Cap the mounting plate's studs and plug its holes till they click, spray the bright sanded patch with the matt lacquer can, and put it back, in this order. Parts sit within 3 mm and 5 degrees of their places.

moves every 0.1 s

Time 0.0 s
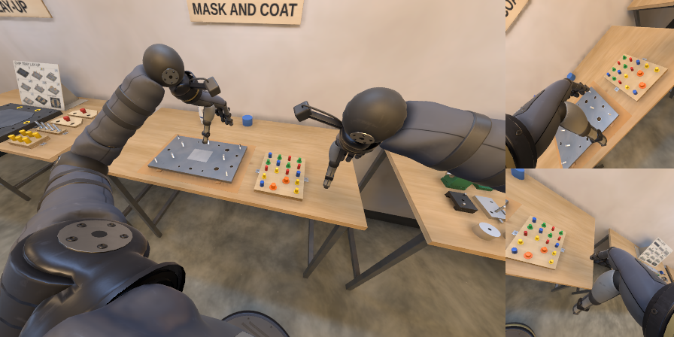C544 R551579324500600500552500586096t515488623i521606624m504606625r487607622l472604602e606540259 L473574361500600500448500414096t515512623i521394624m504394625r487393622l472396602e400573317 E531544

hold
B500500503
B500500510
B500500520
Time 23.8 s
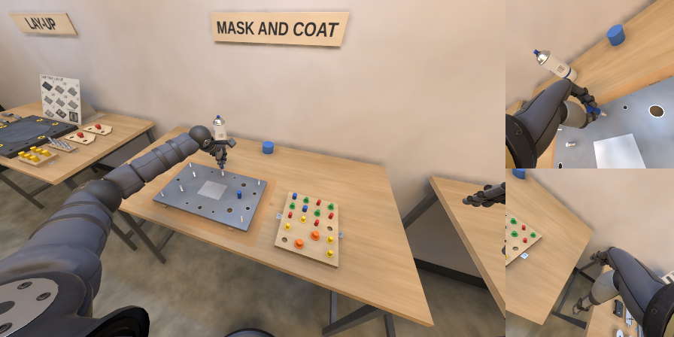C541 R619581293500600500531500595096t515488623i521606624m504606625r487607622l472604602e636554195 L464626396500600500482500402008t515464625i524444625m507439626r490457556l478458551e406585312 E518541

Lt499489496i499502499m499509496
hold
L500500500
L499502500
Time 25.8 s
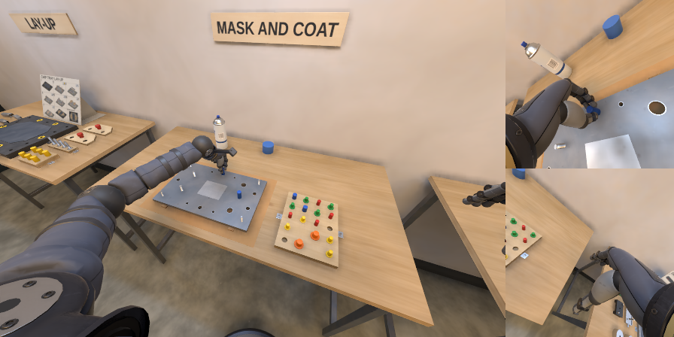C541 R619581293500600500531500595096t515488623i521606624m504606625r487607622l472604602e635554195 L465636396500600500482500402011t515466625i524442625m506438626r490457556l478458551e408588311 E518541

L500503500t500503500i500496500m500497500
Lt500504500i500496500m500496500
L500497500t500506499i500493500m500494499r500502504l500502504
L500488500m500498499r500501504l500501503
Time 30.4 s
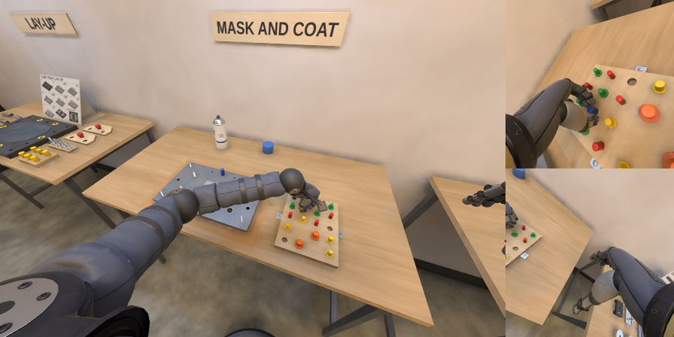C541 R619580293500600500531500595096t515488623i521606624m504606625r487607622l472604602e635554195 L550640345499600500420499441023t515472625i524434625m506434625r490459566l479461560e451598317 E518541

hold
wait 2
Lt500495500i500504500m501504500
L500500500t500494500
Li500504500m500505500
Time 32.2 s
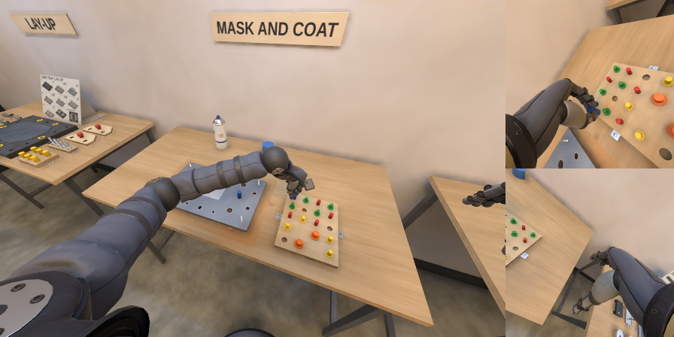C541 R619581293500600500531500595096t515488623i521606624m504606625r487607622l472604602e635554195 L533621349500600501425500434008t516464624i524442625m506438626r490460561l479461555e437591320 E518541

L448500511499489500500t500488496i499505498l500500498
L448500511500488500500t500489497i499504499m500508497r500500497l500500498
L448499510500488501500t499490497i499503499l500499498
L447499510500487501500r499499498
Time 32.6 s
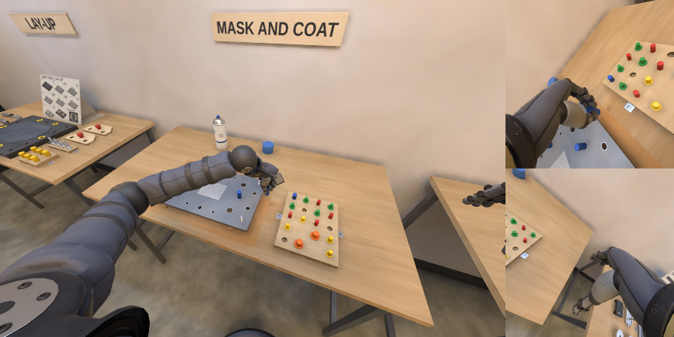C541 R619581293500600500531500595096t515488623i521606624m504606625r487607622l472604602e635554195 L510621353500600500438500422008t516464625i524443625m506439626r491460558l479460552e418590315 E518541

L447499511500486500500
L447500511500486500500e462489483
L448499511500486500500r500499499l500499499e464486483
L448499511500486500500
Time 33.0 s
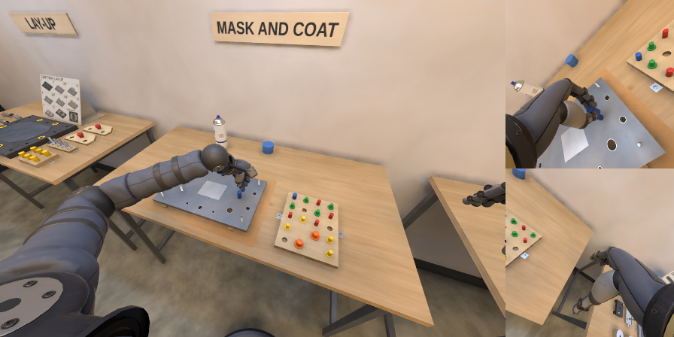C541 R619580293500600500531500595096t515488623i521606624m504606625r487607622l472604602e636554195 L488621358500600501456501410008t515464624i524443625m506439626r490459557l479459552e402586308 E518541

L448499510499486500500
L448499510499486501500r500499499
L448499511500486501500
L448500511500486500500
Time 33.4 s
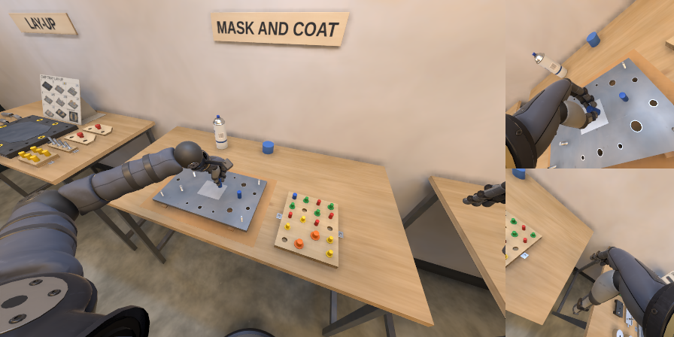C541 R619580293500600500531500595096t515488623i521606624m504606625r487607622l472604602e636554195 L468620362500600500473500404008t515464624i524443625m506439626r490458556l478458551e389580299 E518541

L447500511500487500500
L447499511500488500500
L448499510500489501500
L449499510500490501500
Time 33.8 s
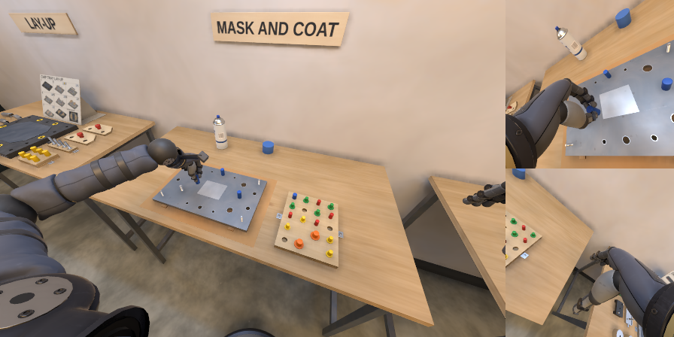C541 R619580293500600500531500595096t515488623i521606624m504606625r487607622l472604602e636554195 L442620368500600500494500400008t515464624i524443625m506439626r490458556l478458551e379573290 E518541

L452500510500492500500
L461505508500494500500
L471511506500496500500
L484514503
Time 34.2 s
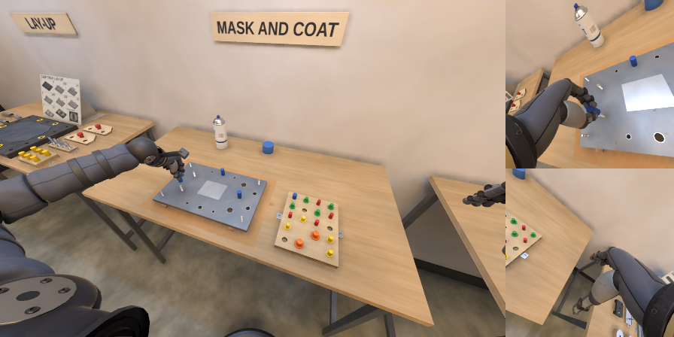C541 R619580293500600500531500595096t515488623i521606624m504606625r487607622l472604602e636554195 L425622371500600500503500400008t515464624i524443625m506438626r490458556l478458551e375567284 E518541

L493513501500499501500
L499509500t498490497m500509496r500499500
L501504500500500500500
hold
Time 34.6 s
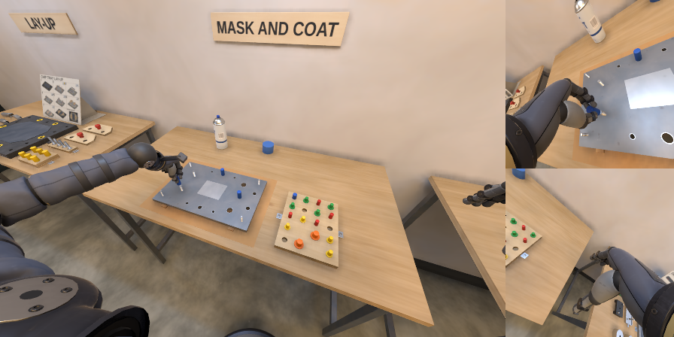C541 R619580293500600500531500595096t515488623i521606624m504606625r487607622l472604602e635554195 L423626371500600500504500400008t514464625i524443625m506439626r490457556l478458551e375568284 E518541

hold
hold
L500501501
L501504501
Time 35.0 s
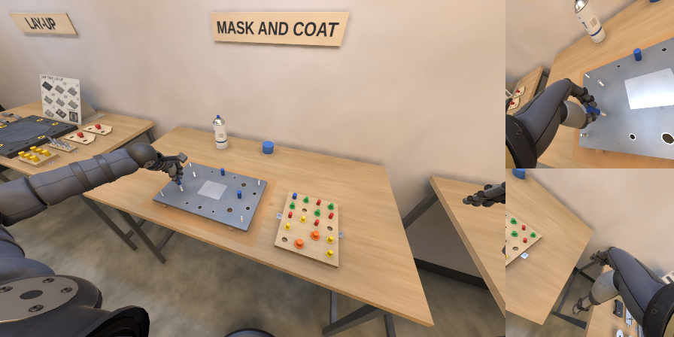C541 R619580293500600500531500595096t515488623i521606624m504606625r487607622l472604602e636554195 L423626372500600500504500400008t514464625i524443625m506439626r490457556l478458551e375568284 E518541

L501505501
L500506501
L500506500
L500506499
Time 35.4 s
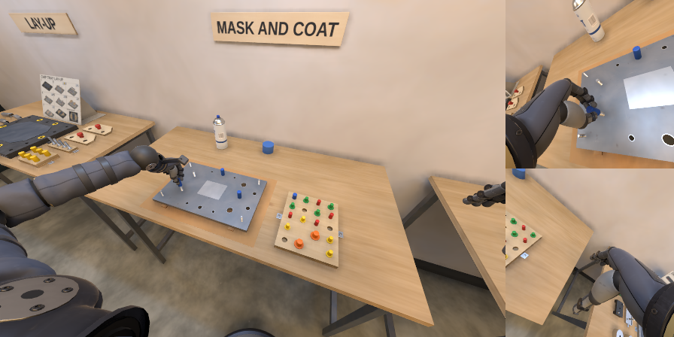C541 R619580293500600500531500595096t515488623i521606624m504606625r487607622l472604602e636554195 L424629372500600500504500400008t514464625i524443625m506439626r490457556l478458551e375569284 E518541

L500505500
L500506500
L500506500
hold
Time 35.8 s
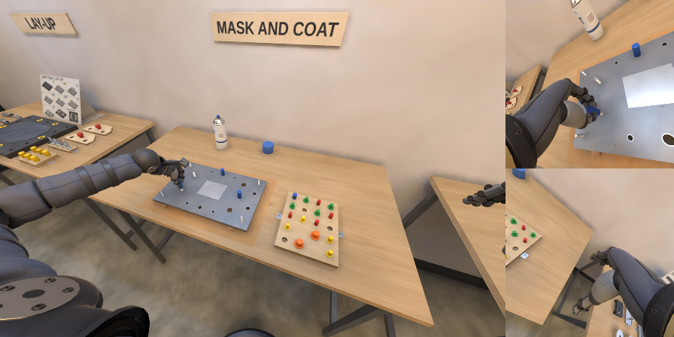C541 R619580293500600500531500595096t515488623i521606624m504606625r487607622l472604602e636554195 L423631372500600500504500400008t514464625i524443625m506439626r490457556l478458551e375570284 E518541

L500501500t500490497i500502500
hold
hold
L500504500
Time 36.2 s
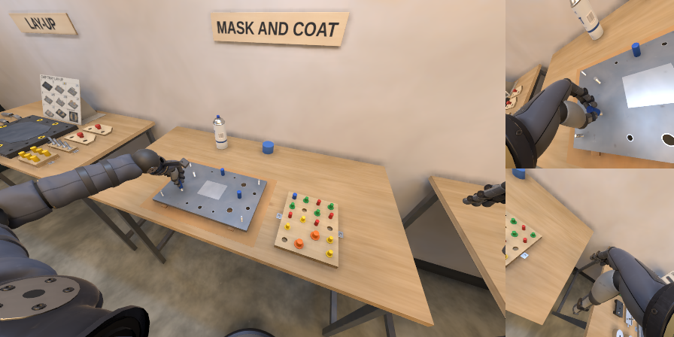C541 R619580293500600500531500595096t515488623i521606624m504606625r487607622l472604602e636554195 L424632372500600500504500400008t515464625i524443625m506439626r490457556l478458551e375570284 E518541

L500509500t500492498i499501499m500507497
L500510500t500497499i500501500m500502499
L499508500t500501500i500499500m500499500
L499506500t500502500i500498500m500498500e500497501
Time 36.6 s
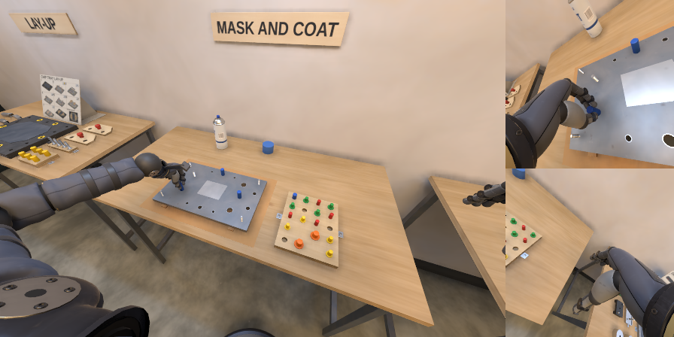C541 R619580293500600500531500595096t515488623i521606624m504606625r487607622l472604602e636554195 L424636372500600500504500400011t515466625i524443625m506438626r490457556l478458551e376571284 E518541

Lt500503500i500496500m500497500e500497501
Lt500504500i500495500m500496500
L500498500t500507499i500493500m500496500r500502503l500500503
L500489500t500505500m500499500r500501503l500501503
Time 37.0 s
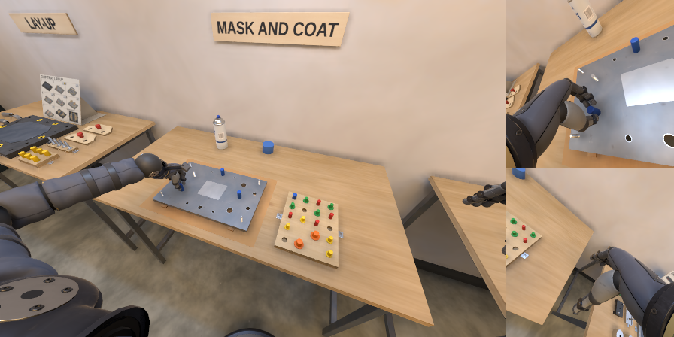C541 R619580293500600500531500595096t515488623i521606624m504606625r487607622l472604602e636554195 L424635372500600500504500400021t515471625i524436625m506433626r490458558l478459552e376570285 E518541

L500481502t500502499r500502507l501502506
L500485510r500500504l500501504
L499495516t500499500r500500504l500500503
L499504512r500500502l500500502
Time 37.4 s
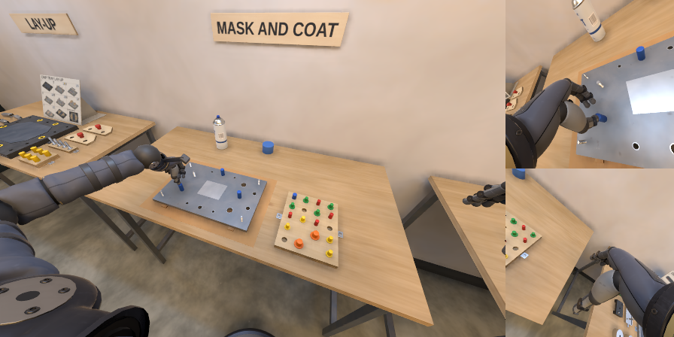C541 R619580293500600500531500595096t515488623i521606624m504606625r487607622l472604602e635554195 L423631376500600500504500400023t515472624i524434625m506434626r490458563l478460557e377571287 E518541

L500509505
L500511500r500500502
L499512498r500500502l500500501
L499515499r500501501
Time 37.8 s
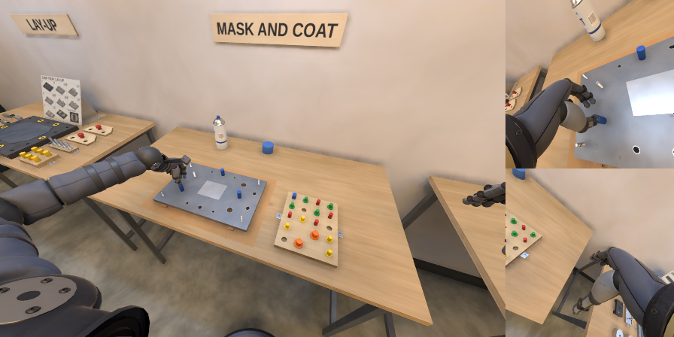C541 R619581293500600500531500595096t515488623i521606624m504606625r487607622l472604602e635554196 L423632378500600500504500400022t515471624i524434625m506434626r490459565l478460559e377572288 E518541

L499517501t501501500r500501501
Ll501501501
hold
Lt501501501
hold
L499516500
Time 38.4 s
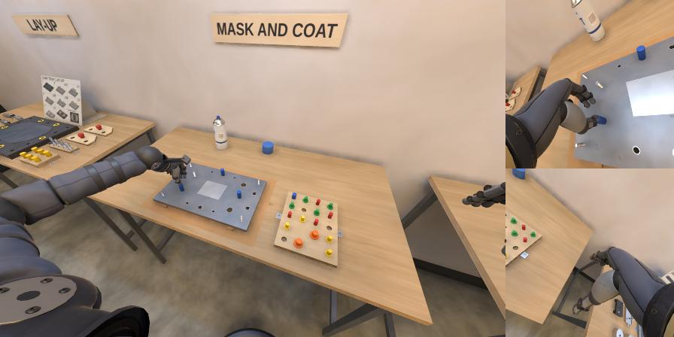C541 R619581293500600500531500595096t515488623i521606624m504606625r487607622l472604602e635554196 L423633378500600500504500400023t514472624i524434625m506434626r490460566l479461560e377573289 E518541

L499511500t502501501
L500503500
L506489499t502502502
L515475498
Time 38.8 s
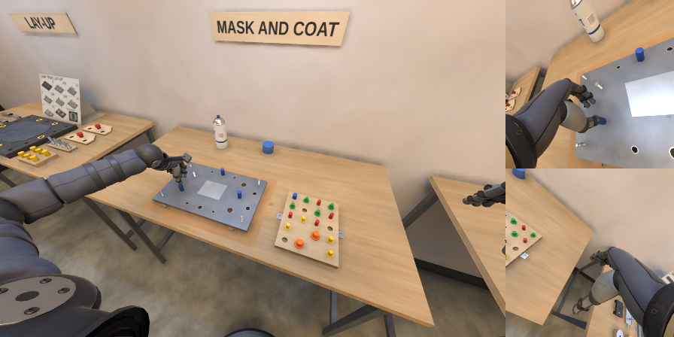C541 R619580292500600500531500595096t515488623i521606624m504606625r487607622l472604602e636554195 L425629376500600499504499400024t516473625i524434625m506434626r490460566l479461560e378572287 E518541

L529474496501504500500t500500501
L543485493501508500500t499499499
L550495493501510500500
L551499494500511500500
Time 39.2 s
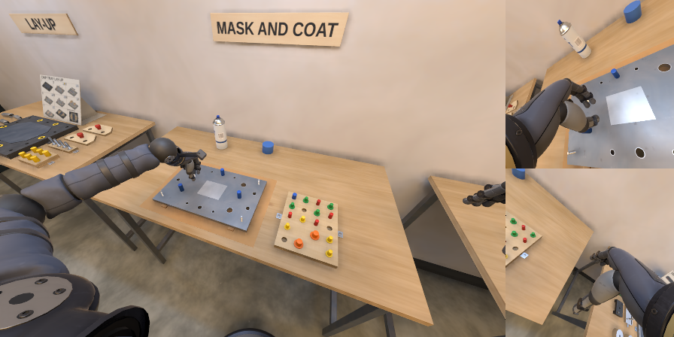C541 R619580293500600500531500595096t515488623i521606624m504606625r487607622l472604602e635554195 L443624374500600500492500400023t515472624i524434625m506434626r490460566l479461560e382575292 E518541

L551501494500512500500
L551500493500513500500e521512520
L552500493500514500500
L552499493500514500500
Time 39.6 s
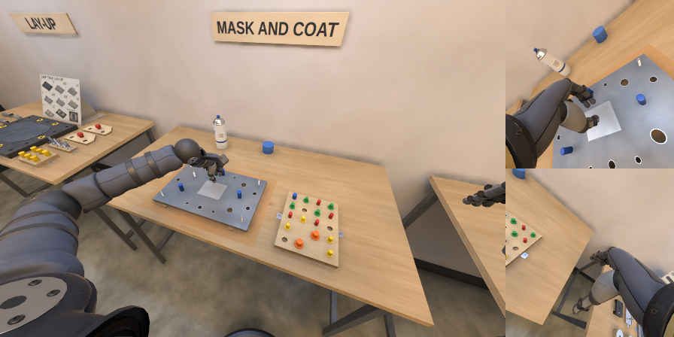C541 R619580293500600500531500595096t515488623i521606624m504606625r487607622l472604602e636554195 L466624371500600500473500404023t515472624i524434625m506434626r490460566l479461560e391581301 E518541

L551500493500514500500
L551500493500515500500
L551500493500515499500
L551500493500515499500
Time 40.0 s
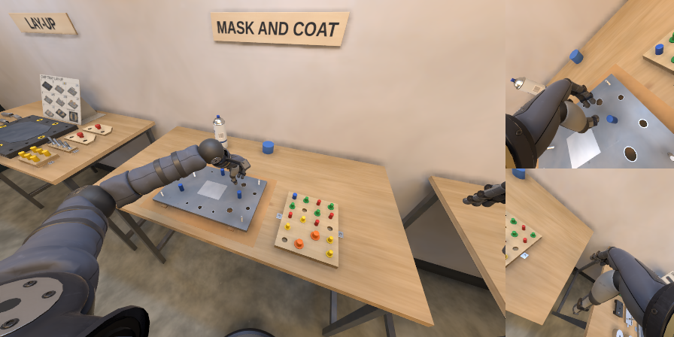C541 R619580293500600500531500595096t515488623i521606624m504606625r487607622l472604602e636554195 L488624368500600500452500412023t515472624i524434625m506434626r490460566l479461560e403587309 E518541

L551500493500514500500
L551500493500514500500e535503517
L551500494500514500500
L551500494500514499500
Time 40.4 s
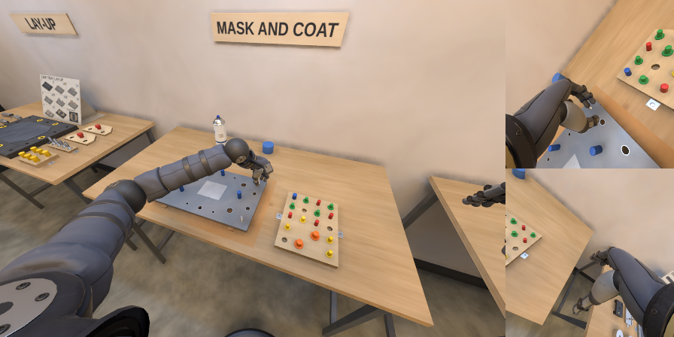C541 R619581293500600500531500595096t515488623i521606624m504606625r487607622l472604602e636554195 L510624365499600500435499424023t515472624i524434625m506434626r490460566l479461560e419589316 E518541

L551500493500513499500
L551499493500511500500
L551500493500510500500
L549502493501509500500
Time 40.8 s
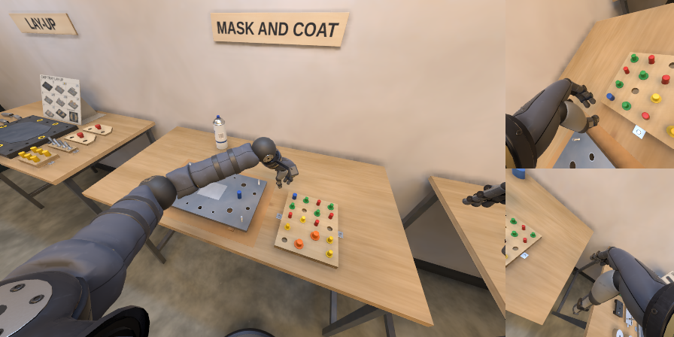C541 R619581293500600500531500595096t515488623i521606624m504606625r487607622l472604602e635554195 L532624362499600500423499436023t515472624i524434625m506434626r490460566l479461560e437590320 E518541

L540514494501507499500
L529526496500504499500e523507498
L514532498
L504528500
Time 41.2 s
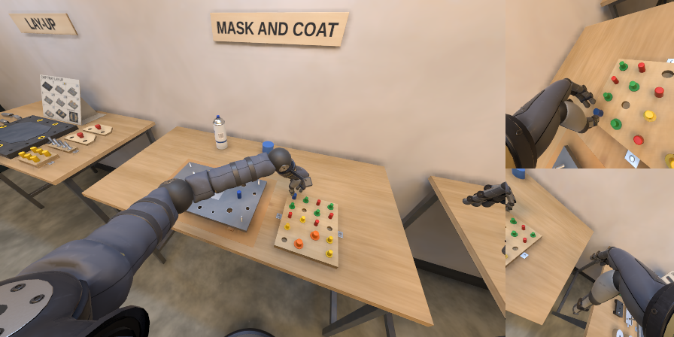C541 R619581293500600500531500595096t515488623i521606624m504606625r487607622l472604602e635554195 L543635361500600500420499441023t515472624i524434625m506434626r490460566l479461560e448592320 E518541

L499522500
L499514500
L499508499
hold
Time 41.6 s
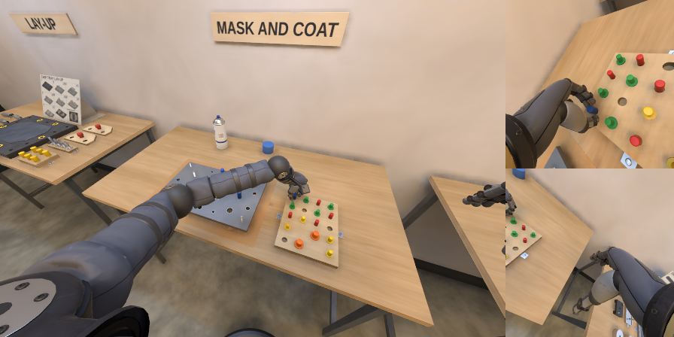C541 R619580293500600500531500595096t515488623i521606624m504606625r487607622l472604602e635554195 L542640361500600500420500440023t515472624i524434625m506434626r490460566l479461560e448596318 E518541

L500500500
hold
Lt500496500i500504500m500505499
L499500500t500495500i500505500m500506499
L499500501m500506500
Lt500496500i500505500m500505500
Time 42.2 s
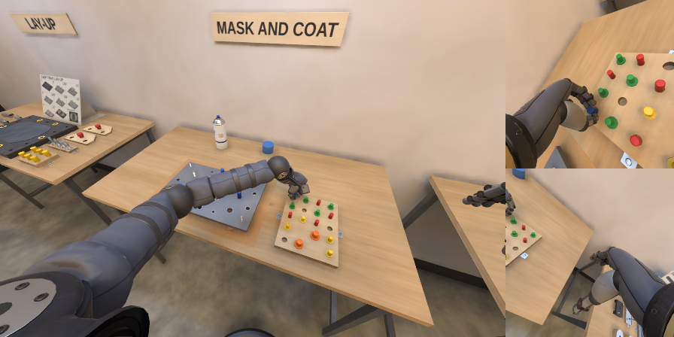C541 R619581293500600500531500595096t515488623i521606624m504606625r487607622l472604602e635554195 L542640361500600500420500440015t515468624i524438625m506439625r490460566l479461560e448596318 E518541

Lt500496500i500505500m500499500
Lt500501500i500505500
Li500505500
L500495500t500495499i499502499m500504499
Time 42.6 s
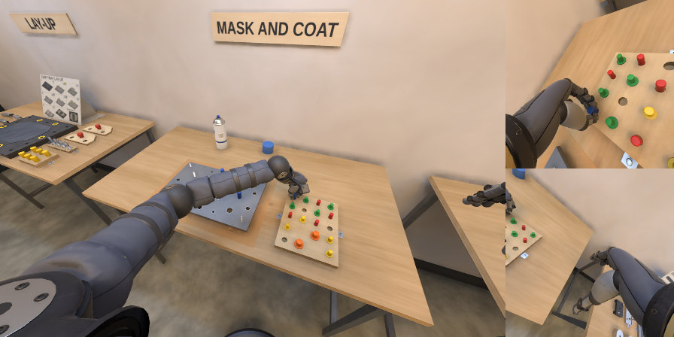C541 R619581293500600500531500595096t515488623i521606624m504606625r487607622l472604602e635554195 L542640361500600500420500440013t515468625i524443626m506438625r490460566l479461560e448596318 E518541

L500487500t500489497i499503498m500506498r500500498l500499498
L499475500r500500497l501500497
L497466500i499503498m500505498
L486464504500499500500t500491498i499504499m500506498r500500497l501500497
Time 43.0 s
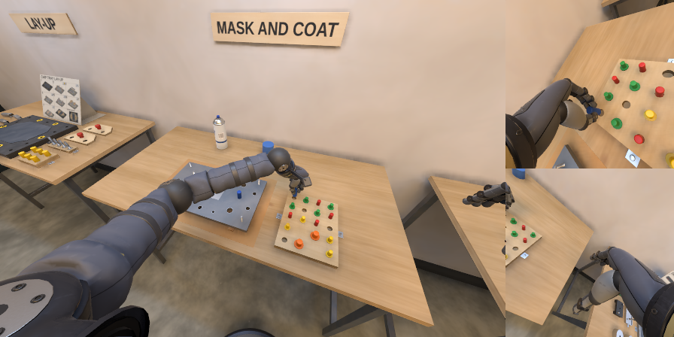C541 R619581293500600500531500595096t515488623i521606624m504606625r487607622l472604602e635554195 L542630361500600500420500440009t516466624i524444625m506439625r490460564l479461557e447592320 E518541

L473468508500496500500r500500497
L460480512500493500500t500490497m499507497l500500498
L452493514500492500500r500500497l500500498
L449499515500490500500t500489496l500500498e461496495
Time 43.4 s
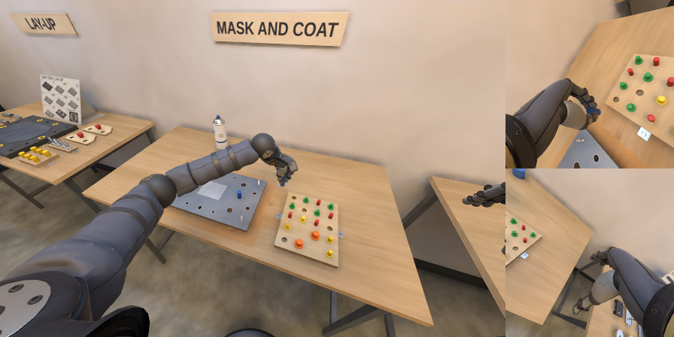C541 R619581293500600500531500595096t515488623i521606624m504606625r487607622l472604602e635554195 L526621366500600500425500433008t516465624i523444625m506440625r491460561l479461555e435589321 E518541

L450499515500488500500m500507497r499500497l500499498
L450499515499487500500m500508497r499499498l500499498
L449500514499487501500t500489497
L449500515500486501500i499504499r500499499l500499499
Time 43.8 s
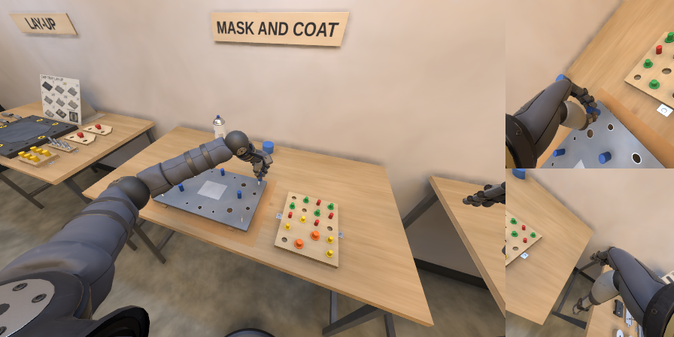C541 R619580293500600500531500595096t515488623i521606624m504606625r487607622l472604602e635554195 L504621372500600500439500421008t516465624i523444625m506440625r490460558l479460552e419587317 E518541

L449499515500485500500i499504498r500499499l500499499
L449499515500485500500t500488496
L449499515500485500500m500509496r500499499l500499499e473491488
L450499515500486501500r500499499
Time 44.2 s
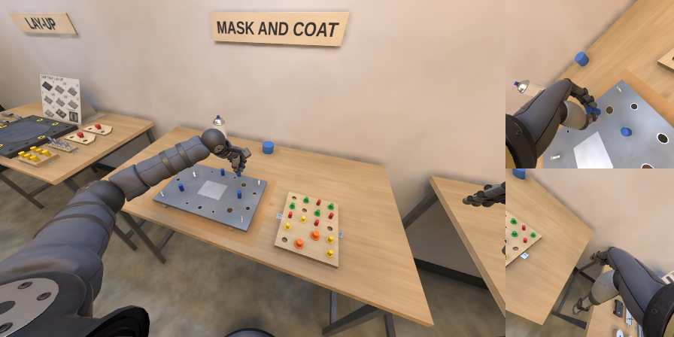C541 R619580293500600500531500595096t515488623i521606624m504606625r487607622l472604602e636554195 L483621379500600500458500409008t516465624i523445624m506440625r490459557l478459551e406585311 E518541

L450499515500486501500
L449499515500486500500
L449500515500486500500
L449499515500487500500
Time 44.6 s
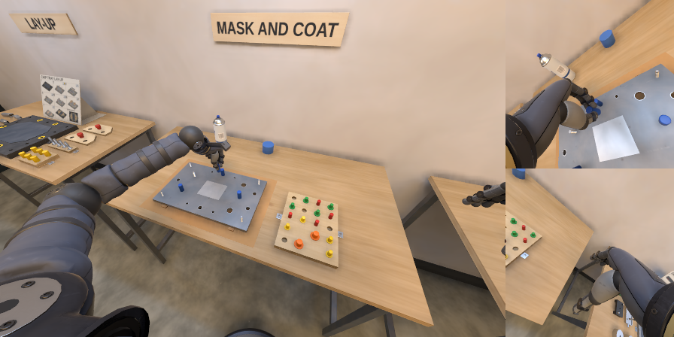C541 R619581293500600500531500595096t515488623i521606624m504606625r487607622l472604602e635554195 L461620385500600500478500402007t516465624i523445624m506440625r490458556l478458551e397582306 E518541

L450499515500488501500
L451499515500490501500
L454500514500491500500
L462505511500493500500e490493493
